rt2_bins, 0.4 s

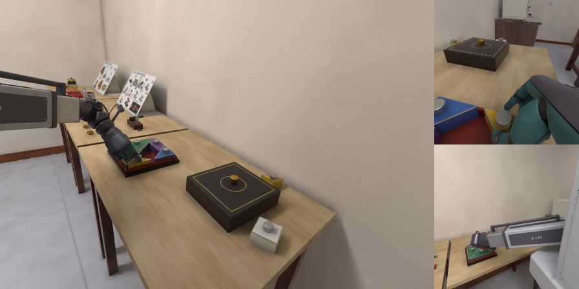R 479 360 61, 55 7 -83, 12 -99 0, 17, tips 15 22 122, 15 75 123, 7 34 79, -8 30 72, -18 31 65. Base. Camera 376 -388 448, 48 78 -40, 87 -48 11

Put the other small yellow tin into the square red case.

0 147 115 153 128 128 140 192 128 125 128 128 129 128 127 128 129 127 129 131 128 129 129 128 128 128
